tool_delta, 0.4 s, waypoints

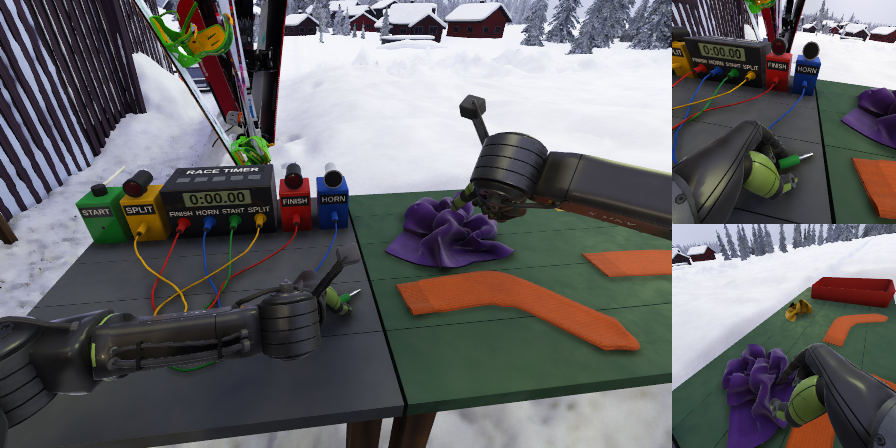R 240 280 509, -25 76 60, 93 1 37, 19, tips 15 23 124, 15 70 125, 7 44 74, -10 40 66, -21 39 60. L 5 425 409, 54 76 37, 55 1 -84, 12, tips 16 -27 124, 15 -66 125, 7 -43 75, -10 -40 66, -21 -39 60. Base. Camera 1219, 0 54 84, 100 0 0

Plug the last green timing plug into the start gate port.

R500500500t500500500i500500500m500500499r500500500l500500500 L496497505500500500492t499495500i500507500m500500500r500500501l500500500 B500500500
